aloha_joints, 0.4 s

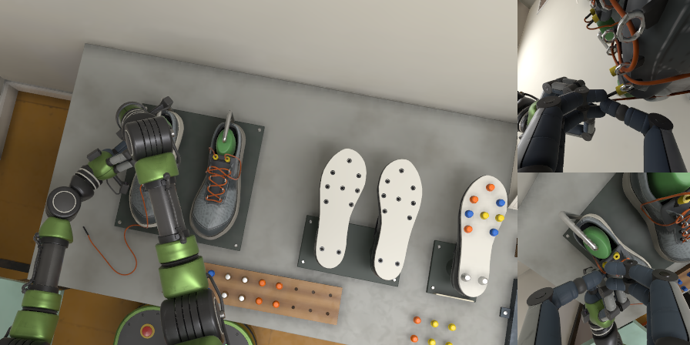R joints -25 43 56 19 -63 150, 691 105 174, -1 1 -100, -62 -79 0, 3, tips 0 -11 129, 12 10 131, -12 9 130. L joints 5 8 70 68 -30 -116, 682 115 149, 64 -74 18, 55 29 -78, 0, tips 0 4 129, 12 -5 131, -12 -3 130. Torso joints 674. Base. Camera 489 -206 1452, 13 4 -99, 19 -98 -1
[0.094, 0.143, 1.226, 1.183, -0.521, -2.027, 0.00, 0.000, 0.004, 0.129, 0.012, -0.005, 0.131, -0.012, -0.003, 0.130, -0.444, 0.746, 0.973, 0.334, -1.097, 2.624, 0.03, 0.000, -0.011, 0.129, 0.012, 0.010, 0.131, -0.012, 0.009, 0.130, 0.674, 0.000, 0.000, 0.000]

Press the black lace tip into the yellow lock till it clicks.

[0.094, 0.147, 1.217, 1.154, -0.545, -1.952, 0.00, 0.000, 0.002, 0.127, 0.012, -0.002, 0.129, -0.012, -0.001, 0.129, -0.454, 0.759, 0.878, 0.346, -1.014, 2.603, 0.03, 0.000, -0.011, 0.130, 0.012, 0.009, 0.130, -0.012, 0.009, 0.130, 0.674, 0.000, 0.000, 0.000]
